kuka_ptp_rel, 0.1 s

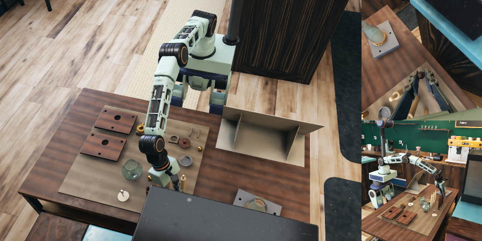R joints 9 71 17 44 8 57 -74, 759 68 934, 17 37 -91, 91 -41 0, 18. Torso joints 445. Base. Camera 1266 191 2060, -61 -14 -78, -24 97 1

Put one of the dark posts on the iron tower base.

PTP_REL {A1 0.02, A2 -0.31, A3 0.00, A4 0.13, A5 0.00, A6 0.16, A7 0.09}
GRIP(0.0)
